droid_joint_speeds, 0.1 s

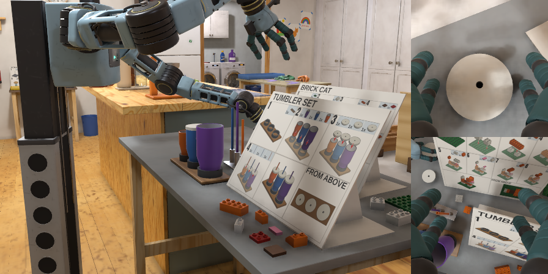R joints 84 51 -61 99 -98 78 -79, 584 -172 378, 49 35 -80, 58 -82 0, 84, tips 19 -50 131, 19 51 131, -19 50 131, -19 -50 131. L joints 46 20 -51 51 -153 36 -64, 714 205 31, 71 -7 -71, -10 -100 0, 102, tips 18 59 131, 19 -59 131, -19 -59 131, -19 59 131. Torso joints 729. Base. Camera 323 -1316 386, 6 98 -21, 100 -6 -1

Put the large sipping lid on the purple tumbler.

[0.00, 0.00, 0.00, 0.00, 0.00, 0.00, 0.00, 0.24, 0.000, 0.000, 0.000, 0.000, 0.000, 0.000, 0.000, 0.000, 0.000, 0.000, 0.000, 0.000, 0.01, -0.03, -0.01, -0.06, 0.00, -0.04, -0.01, 0.17, 0.000, -0.072, -0.003, 0.000, 0.064, -0.002, 0.000, 0.055, -0.002, 0.000, -0.064, -0.003, 0.000, 0.000, 0.000, 0.00]
